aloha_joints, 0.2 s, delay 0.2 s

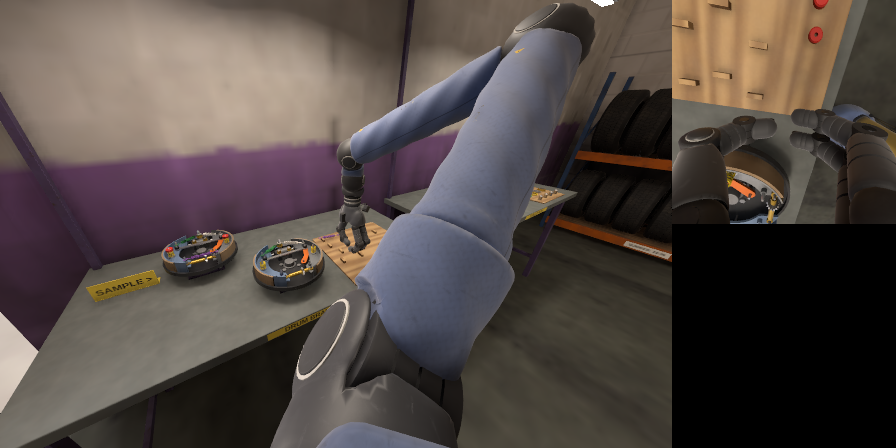R joints 36 138 -65 121 -56 23 -51, 194 -812 107, 0 1 -100, -77 64 0, 15, tips 0 -20 159, 15 17 161, -15 18 161. Torso joints 600. Base. Head -76 27. Camera 72 -97 577, 22 -86 -46, -97 -24 0
[0.631, 2.417, -1.141, 2.110, -0.972, 0.407, -0.898, 0.10, 0.000, -0.020, 0.159, 0.015, 0.017, 0.161, -0.015, 0.018, 0.161, 0.600, 0.000, 0.000, 0.000, -1.324, 0.468]

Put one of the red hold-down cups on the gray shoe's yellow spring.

[0.684, 2.449, -1.350, 2.035, -0.904, 0.377, -0.991, 0.10, 0.000, -0.020, 0.159, 0.015, 0.018, 0.161, -0.015, 0.019, 0.160, 0.600, 0.000, 0.000, 0.000, -1.324, 0.468]
